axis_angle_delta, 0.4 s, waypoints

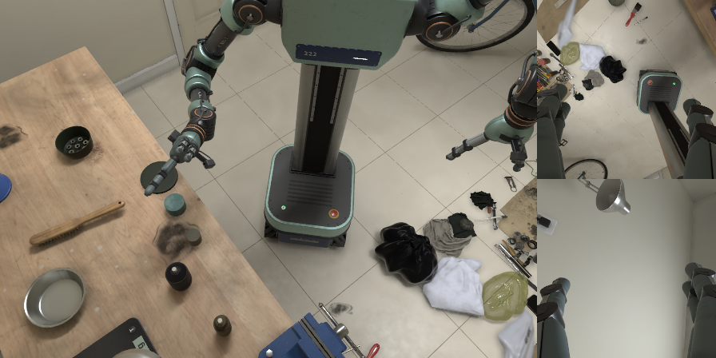R 572 -354 1195, 91 -8 40, -27 62 74, 126, tips 0 -75 146, 12 74 147, -12 74 147. L 411 362 1158, 0 0 -100, 0 -100 0, 126, tips 0 75 145, 12 -74 147, -12 -74 147. Camera 1001 -66 1948, -51 -7 -86, -14 99 0

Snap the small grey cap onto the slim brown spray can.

right position: -1.5 -9.1 -2.7; rotation: 0.94 -0.12 -0.33 43.5; thumb: 0.0 0.0 0.0
left position: 0.0 0.0 0.0
